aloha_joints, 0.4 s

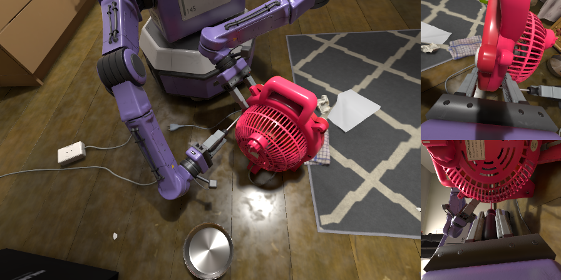R joints 87 23 15 51 97 -131 165, 500 -186 148, -29 96 1, 14 5 -99, 25. L joints 85 5 77 108 -7 130 72, 458 -42 202, 72 20 -67, 27 -96 1, 54. Torso joints 24. Camera 807 -334 720, -48 18 -86, 50 86 -10
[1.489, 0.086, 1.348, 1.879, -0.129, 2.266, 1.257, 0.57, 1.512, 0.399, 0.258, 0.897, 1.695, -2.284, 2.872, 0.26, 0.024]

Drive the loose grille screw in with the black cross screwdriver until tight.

[1.488, 0.083, 1.350, 1.875, -0.127, 2.262, 1.252, 0.15, 1.525, 0.399, 0.226, 0.902, 1.734, -2.312, 2.187, 0.00, 0.024]
